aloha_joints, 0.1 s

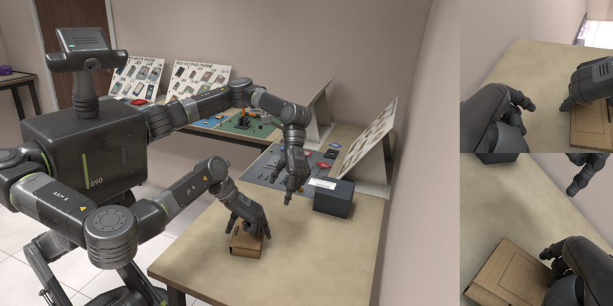R joints 87 -6 -88 90 46 -80 70, 445 197 30, 0 -1 -100, 89 45 0, 72, tips 15 -12 123, 15 105 124, 6 44 75, -10 40 66, -21 39 59. L joints 127 69 -118 97 122 -62 -7, 476 304 133, -28 -20 -94, -82 55 13, 58, tips 15 3 124, 15 -96 126, 6 -44 74, -10 -40 66, -21 -40 60. Torso joints 211. Base. Camera 859 -424 633, -56 71 -43, 79 62 0
[2.221, 1.196, -2.055, 1.686, 2.131, -1.088, -0.115, 0.60, 0.015, 0.003, 0.124, 0.015, -0.096, 0.126, 0.006, -0.044, 0.074, -0.010, -0.040, 0.066, -0.021, -0.040, 0.060, 1.525, -0.108, -1.528, 1.563, 0.797, -1.399, 1.230, 0.75, 0.015, -0.012, 0.123, 0.015, 0.105, 0.124, 0.006, 0.044, 0.075, -0.010, 0.040, 0.066, -0.021, 0.039, 0.059, 0.211, 0.000, 0.000, 0.000]

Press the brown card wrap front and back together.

[2.221, 1.196, -2.055, 1.686, 2.131, -1.088, -0.115, 0.60, 0.015, 0.003, 0.124, 0.015, -0.096, 0.126, 0.006, -0.044, 0.075, -0.010, -0.040, 0.066, -0.021, -0.040, 0.060, 1.525, -0.108, -1.528, 1.564, 0.796, -1.399, 1.230, 0.74, 0.015, -0.009, 0.124, 0.015, 0.104, 0.124, 0.006, 0.044, 0.075, -0.010, 0.040, 0.066, -0.021, 0.039, 0.059, 0.211, 0.000, 0.000, 0.000]
